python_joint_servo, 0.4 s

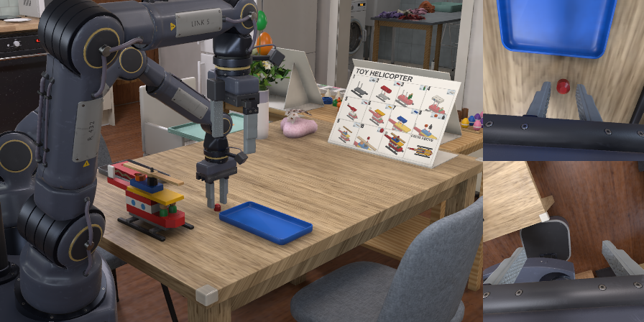R joints -24 5 -6 91 -19 91 19, 385 -203 357, 0 0 -100, 0 -100 0, 110. L joints -3 56 -16 70 -8 53 -76, 589 255 27, -1 0 -100, -96 -27 1, 36. Torso joints 465. Base. Camera -161 -1186 693, 47 82 -32, 87 -50 0
right.servo_j([-0.418, 0.092, -0.099, 1.580, -0.323, 1.583, 0.332])
right.gripper.move(0.110)
left.servo_j([-0.058, 0.977, -0.287, 1.230, -0.134, 0.927, -1.320])
left.gripper.move(0.036)
torso.move(0.465)
base.move(0.000, 0.000, 0.000)

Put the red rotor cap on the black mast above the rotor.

left.servo_j([-0.055, 0.997, -0.290, 1.236, -0.140, 0.895, -1.313])
left.gripper.move(0.010)
